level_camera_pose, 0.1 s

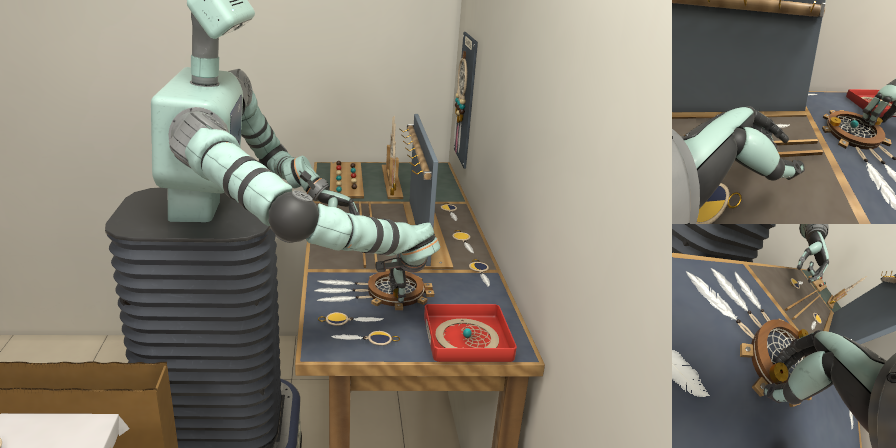R 146 764 1262, 1 100 0, -11 0 99, 30, tips 13 17 105, 20 60 105, 6 60 105. L 28 719 1523, 18 67 -72, -97 0 -24, 20, tips 13 -17 105, 13 -62 105, 5 -36 62. Base. Camera 798, 0 42 91, 100 0 0
R536691566501600500489500599030t500500500i500500500m500500500 L507680631518567428403500476020t500500500i500500500m500500500 B500500500

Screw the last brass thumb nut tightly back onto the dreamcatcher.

R536691566500600499446500584030t500499500
